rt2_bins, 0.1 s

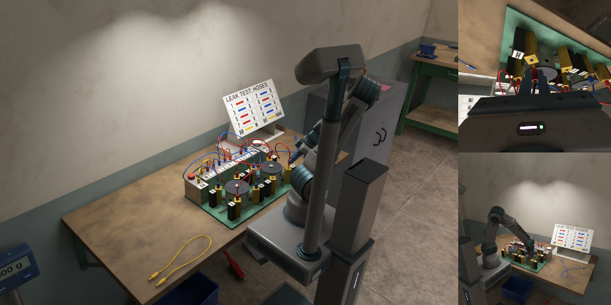R 320 -247 152, 46 28 -84, -53 85 -1, 12. Base. Camera -557 998 1094, 62 -59 -52, -68 -73 1

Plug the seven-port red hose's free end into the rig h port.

0 129 128 127 128 128 128 254 128 128 128
